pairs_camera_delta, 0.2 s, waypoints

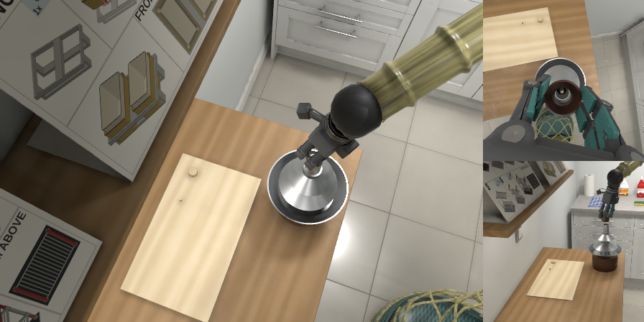R 163 -26 947, -12 25 96, 75 -61 25, 54. Camera 1196, -2 -41 -91

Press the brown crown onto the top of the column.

position x=+4 y=+6 z=+12 rotation rx=-0.1 ry=+0.4 rz=+0.0 grip=-10
